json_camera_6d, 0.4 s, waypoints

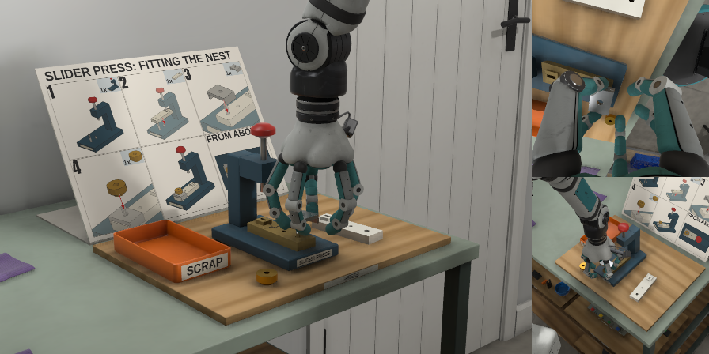R 71 63 1205, 0 96 28, 6 28 -96, 54, tips 0 -42 146, 29 -10 143, 19 25 143, -19 25 143, -42 -7 146. Base. Camera 475, -1 -96 -28
{"arm": {"position": [0.071, 0.063, 1.205], "rotation": [0.998, -0.019, 0.059, 0.062, 0.284, -0.957], "gripper": 0.054, "thumb": [0.000, -0.042, 0.146], "index": [0.029, -0.010, 0.143], "middle": [0.019, 0.025, 0.143], "ring": [-0.019, 0.025, 0.143], "little": [-0.042, -0.007, 0.146]}, "base": [0.000, 0.000, 0.000]}

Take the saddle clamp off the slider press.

{"arm": {"position": [0.071, 0.056, 1.202], "rotation": [0.998, -0.020, 0.061, 0.064, 0.284, -0.957], "gripper": 0.039, "thumb": [0.000, -0.033, 0.143], "index": [0.029, -0.010, 0.143], "middle": [0.019, 0.025, 0.144], "ring": [-0.018, 0.025, 0.144], "little": [-0.027, -0.016, 0.143]}, "base": [0.000, 0.000, 0.000]}
